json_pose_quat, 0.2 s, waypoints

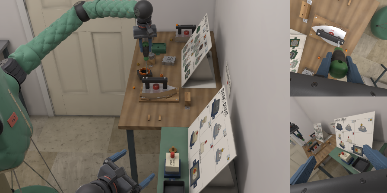R 710 -487 317, 61 76 -22, 71 -65 -27, 110. L 762 301 294, 0 0 -100, -100 -7 0, 31. Base. Camera 757 -1247 1151, -1 80 -60, 100 -3 -5
{"right": {"position": [0.710, -0.487, 0.317], "rotation": [0.347, -0.745, -0.237, -0.518], "gripper": 0.110}, "left": {"position": [0.762, 0.301, 0.294], "rotation": [0.001, 0.730, -0.683, 0.000], "gripper": 0.031}, "base": [0.000, 0.000, 0.000]}

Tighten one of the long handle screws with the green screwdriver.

{"right": {"position": [0.709, -0.487, 0.317], "rotation": [0.346, -0.745, -0.238, -0.518]}, "left": {"position": [0.764, 0.304, 0.294], "rotation": [-0.001, 0.867, -0.498, 0.006], "gripper": 0.022}}
